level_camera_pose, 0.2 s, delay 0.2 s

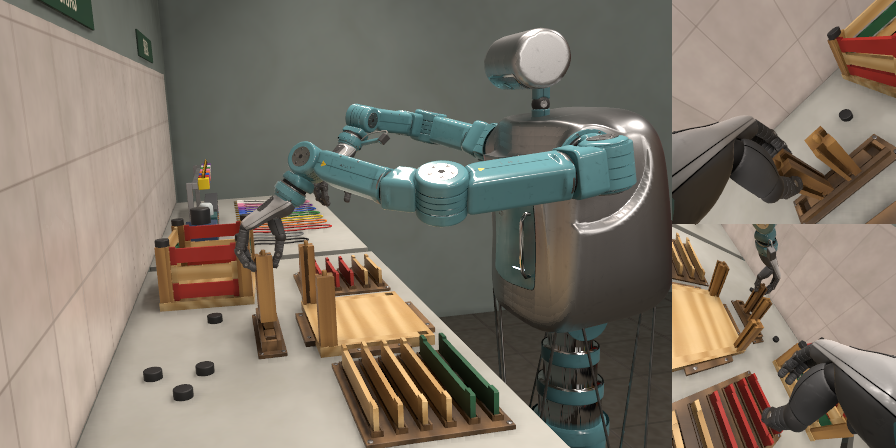R -13 260 1662, 0 100 0, -82 0 -57, 48, tips 15 16 124, 22 78 125, 4 78 125. L -163 324 1294, 0 100 0, 98 0 17, 28, tips 15 -25 124, 21 -68 125, 4 -68 125. Base. Camera 1338, -1 19 98, 100 5 0
R497565665500600500418500443048t500500500i500500500m500500500 L459581574500600500598500517028t500500500i500500500m500500500 B500500500

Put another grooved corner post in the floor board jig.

R495564661500600500417500445042t500504500i500497500m500499500 L476573570500600500587500550013t501490497i500506498m500504499
